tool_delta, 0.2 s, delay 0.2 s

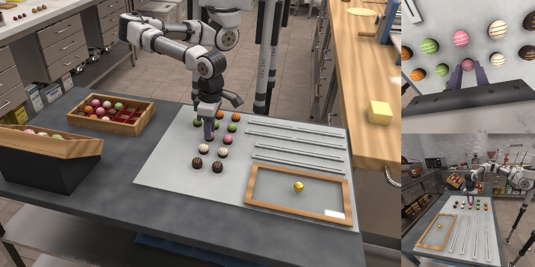R 26 567 786, -1 100 1, -28 1 -96, 28. Base. Camera 603, 0 59 81, 100 0 0

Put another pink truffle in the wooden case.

R498500483500500501495 B500500500
